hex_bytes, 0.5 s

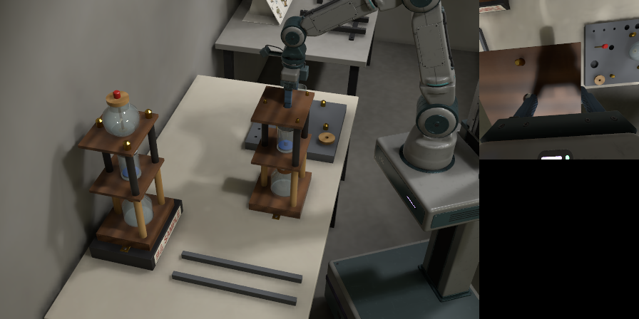R 138 1007 1490, -1 100 0, 28 0 96, 78. Base. Camera 1325, -1 64 77, 100 2 0

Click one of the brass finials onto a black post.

7F8806741800800800303800800800
